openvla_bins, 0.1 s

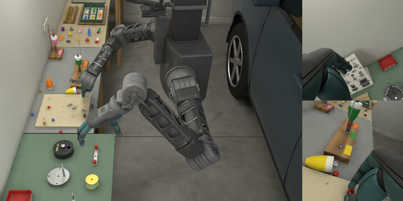R -387 -38 2087, -27 72 64, 11 -64 76, 3, tips 15 33 124, 16 58 125, 7 43 70, -10 41 62. L -158 112 1148, -4 76 65, 99 -7 14, 96, tips 15 12 123, 21 -106 124, 4 -106 125, -13 -107 122. Base. Camera 1389, 4 -76 -65

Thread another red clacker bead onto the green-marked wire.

126 111 134 129 118 120 0 128 128 128 128 128 128 128 128 128 128 128 128 128 128 128 128 128 128 255 128 128 128 128 128 128 128 128 128 128 128 128 128 128 128
